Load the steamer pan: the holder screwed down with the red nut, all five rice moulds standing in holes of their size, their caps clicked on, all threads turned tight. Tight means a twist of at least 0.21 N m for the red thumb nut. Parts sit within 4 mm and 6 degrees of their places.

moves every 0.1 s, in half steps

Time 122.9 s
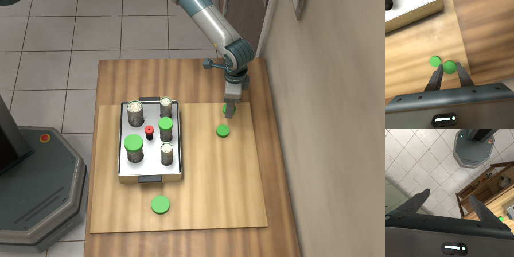C557 R346735341500600500573500568128e267682313 L540795457502600500512500599042e483709517

L382420487
Re503502498 L379422486e485464557
L379422486
L378422489
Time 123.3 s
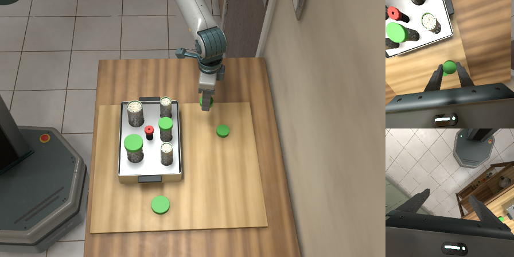C557 R346735341500600500573500568128e267682313 L521782455502600500512500599042e481703529

L377424487
L376430488
L377446487
L387466489
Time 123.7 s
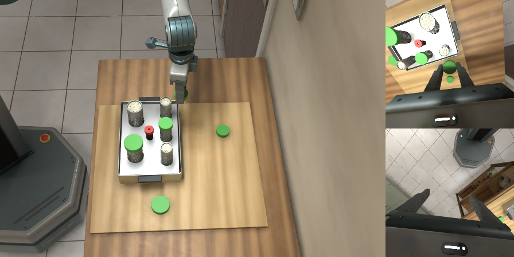C557 R346735341500600500573500568128e267682313 L503772453502600500512500599042e478700535

L412494491
L440516493
L467520496
hold
